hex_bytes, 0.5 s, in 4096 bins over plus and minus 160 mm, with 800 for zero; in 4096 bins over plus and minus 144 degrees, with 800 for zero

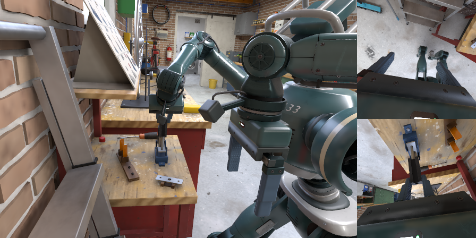R -37 264 778, -9 76 64, -99 1 -14, 27. L 129 217 329, 0 100 0, -13 0 99, 110. Base. Camera 444, 2 32 95, 100 -6 0

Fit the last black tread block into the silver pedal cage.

9AD7FE9F1800800800C62800800800800800800000800800800
